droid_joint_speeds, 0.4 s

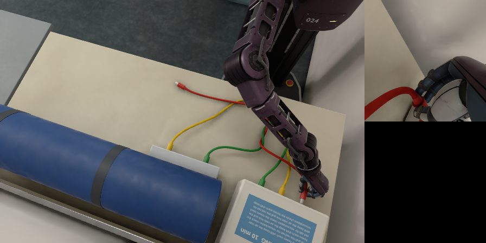R joints 95 22 -120 79 70 -22 -1, 633 -16 61, 45 -16 -88, 35 94 0, 9, tips 9 27 104, 21 48 105, 5 50 105, -9 36 47, -18 35 42. Torso joints 652. Base. Camera 699 -355 898, -30 -7 -95, -9 99 -5

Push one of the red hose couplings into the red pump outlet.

[-0.03, -0.03, 0.02, -0.07, -0.13, -0.04, 0.10, 1.00, 0.000, 0.000, 0.000, 0.000, 0.000, 0.000, 0.000, 0.000, 0.000, 0.000, 0.000, 0.000, 0.000, 0.000, 0.000, 0.000, 0.000, 0.000, 0.000]
